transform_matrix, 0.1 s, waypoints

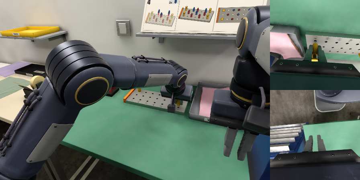R 285 -255 172, 0 0 -100, 0 100 0, 13. L 606 -81 48, 57 0 -82, 0 100 0, 15. Base. Camera 4 -190 451, 77 40 -49, 43 -90 -7
right matrix: -1.000 0.003 0.000 0.285 0.003 1.000 0.004 -0.255 0.000 0.004 -1.000 0.172; gripper: 0.013
left matrix: -0.819 0.005 0.574 0.606 0.004 1.000 -0.003 -0.081 -0.574 0.000 -0.819 0.048; gripper: 0.015
base: 0.000 0.000 0.000

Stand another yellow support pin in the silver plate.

right matrix: -1.000 0.003 0.000 0.285 0.003 1.000 0.002 -0.254 0.000 0.002 -1.000 0.172
left matrix: -0.816 0.003 0.578 0.606 0.003 1.000 -0.001 -0.081 -0.578 0.001 -0.816 0.042; gripper: 0.000
